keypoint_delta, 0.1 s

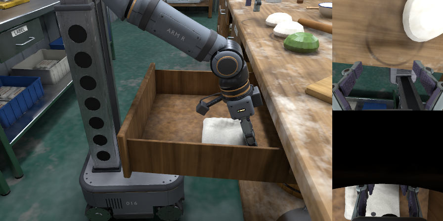R 203 411 497, 36 93 -2, -12 3 -99, 47. L 355 225 1128, 0 100 0, 1 0 -100, 106. Camera 1079, -1 54 84, 100 3 0

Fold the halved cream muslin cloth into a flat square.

R496475502495503506494503493 L500500500501500499501500499
